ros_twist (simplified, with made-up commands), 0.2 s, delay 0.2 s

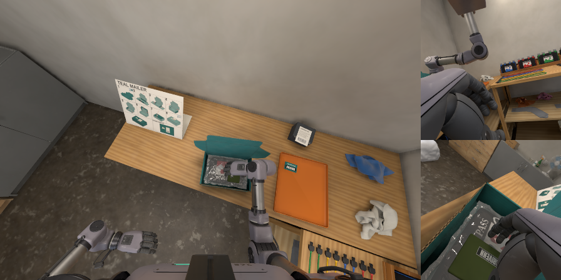R 323 -139 864, -3 0 -100, 17 99 0, 84, tips 14 -3 124, 25 96 125, 5 96 125, -15 97 121, -38 95 107. L -18 273 909, -34 -56 -76, -17 83 -53, 30, tips 15 -24 124, 23 -70 125, 5 -69 125, -13 -69 122, -33 -71 109. Base. Head 0 69. Camera 216 0 1685, 36 0 -93, 0 -100 0

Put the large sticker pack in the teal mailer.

right_twist: {linear: {x: -0.001, y: 0.000, z: 0.093}, angular: {x: 0.00, y: 0.00, z: 0.00}}
right_gripper: {position: 0.084}
right_thumb: {thumb_x: 0.000, thumb_y: 0.000, thumb_z: 0.000}
right_index: {index_x: 0.000, index_y: 0.000, index_z: 0.000}
right_middle: {middle_x: 0.000, middle_y: 0.000, middle_z: 0.000}
right_ring: {ring_x: 0.000, ring_y: 0.000, ring_z: 0.000}
right_little: {little_x: 0.000, little_y: 0.000, little_z: 0.000}
left_twist: {linear: {x: 0.000, y: 0.000, z: 0.000}, angular: {x: 0.00, y: 0.00, z: 0.00}}
left_gripper: {position: 0.030}
left_thumb: {thumb_x: 0.000, thumb_y: 0.000, thumb_z: 0.000}
left_index: {index_x: 0.000, index_y: 0.000, index_z: 0.000}
left_middle: {middle_x: 0.000, middle_y: 0.000, middle_z: 0.000}
left_ring: {ring_x: 0.000, ring_y: 0.000, ring_z: 0.000}
left_little: {little_x: 0.000, little_y: 0.000, little_z: 0.000}
cmd_vel: {linear: {x: 0.000, y: 0.000}, angular: {z: 0.00}}
head: {pan: 0.00, tilt: 0.00}
